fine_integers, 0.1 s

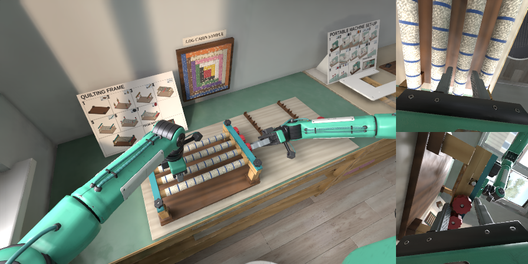R 503 -318 115, 33 94 0, -54 19 82, 48. L 606 -32 125, 0 1 -100, -94 34 0, 37. Base. Camera 296 112 709, 52 -42 -75, -67 -74 -5
50298,-31831,11453,-2547,18435,16474,4795,60582,-3183,12482,-18071,25668,90,3712,0,0,0

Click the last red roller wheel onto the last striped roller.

49355,-34807,11366,-2570,18730,16298,4795,60241,-3046,15484,-18057,25665,83,3712,0,-1,3
